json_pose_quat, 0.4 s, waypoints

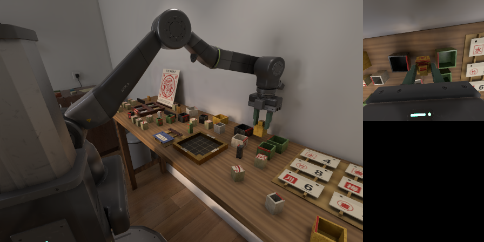R -8 -694 82, 0 0 -100, -96 -26 0, 38. Base. Camera -484 -179 396, 86 -31 -41, -36 -93 -6
{"arm": {"position": [-0.008, -0.694, 0.082], "rotation": [0.000, 0.795, -0.606, 0.001], "gripper": 0.038}, "base": [0.000, 0.000, 0.000]}

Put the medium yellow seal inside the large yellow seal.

{"arm": {"position": [-0.094, -0.648, 0.114], "rotation": [0.000, 0.906, -0.423, 0.000], "gripper": 0.028}}
